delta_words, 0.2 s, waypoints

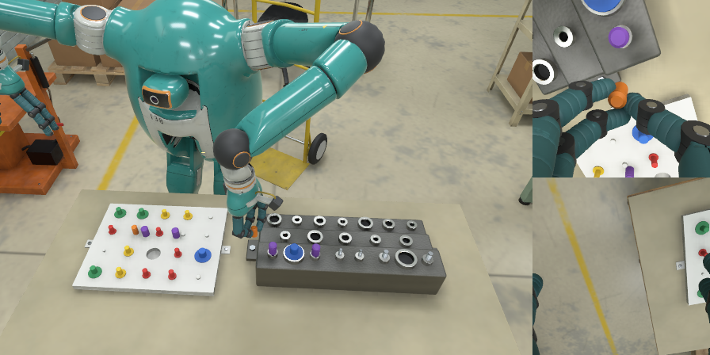R -579 554 774, 0 100 0, 97 0 -23, 126, tips 0 -75 146, 12 74 147, -12 74 147. L -34 676 552, 10 99 5, -47 9 -88, 0, tips 0 10 145, 12 -13 147, -12 1 143. Base. Camera 830, 0 69 73, 100 0 0

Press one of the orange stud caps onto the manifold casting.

R right 0 tipaway 0i500500500m500500500 L right 52 up 4 near 6 tipaway 0t500489495i500517493m500502500 B499500500
